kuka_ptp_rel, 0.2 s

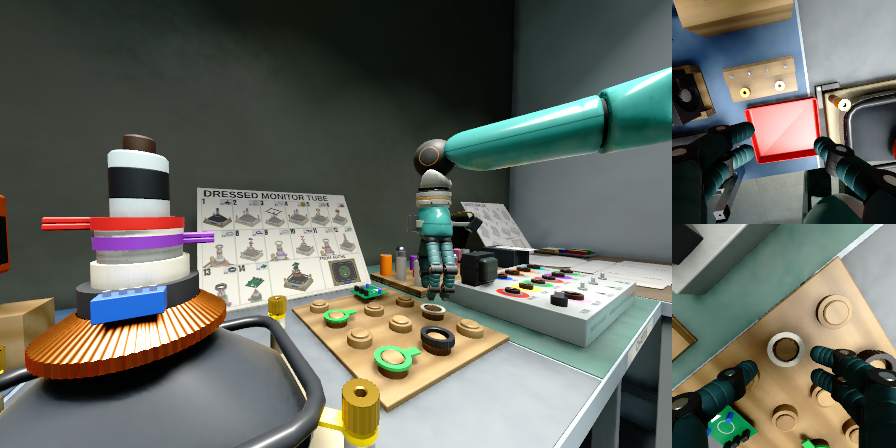R joints 107 67 -75 88 94 -85 -123, 578 -240 66, 0 1 -100, -98 20 0, 47, tips 0 -33 146, 12 31 147, -12 32 147. L joints 131 112 -78 131 -62 99 -30, 346 333 228, 0 0 -100, 17 -99 0, 53, tips 0 36 145, 12 -34 146, -12 -35 147. Torso joints 366. Base. Head -7 2. Camera 183 -11 197, 99 -12 -4, -12 -99 0

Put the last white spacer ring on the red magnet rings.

R: PTP_REL {A1 -1.61, A2 -0.33, A3 -0.25, A4 0.04, A5 -1.05, A6 1.50, A7 0.01}
R: GRIP(46.9)
L: GRIP(53.7)
